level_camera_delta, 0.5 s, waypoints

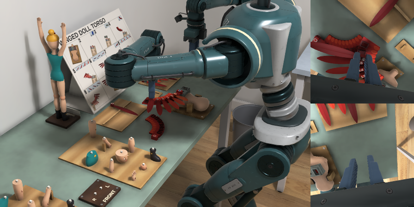R 160 770 1712, 0 100 0, 48 0 88, 22. L -7 803 1445, 1 100 1, 6 -1 100, 11. Base. Camera 909, 0 50 86, 100 -1 0

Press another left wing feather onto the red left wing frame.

R500500500 L501506499499502501494 B500500500
